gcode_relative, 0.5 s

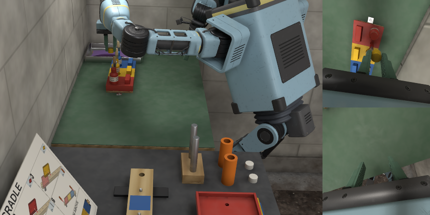R 300 141 141, 21 15 -97, 57 -82 0, 54. L 499 425 190, 0 1 -100, 73 69 0, 23. Base. Camera -816 1535 898, 58 -64 -50, -73 -68 3

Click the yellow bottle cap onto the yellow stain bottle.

T2 G91 G1 X32.2 Y-49.4 Z-18.8 A0.0 B0.0 C0.0 S0.7
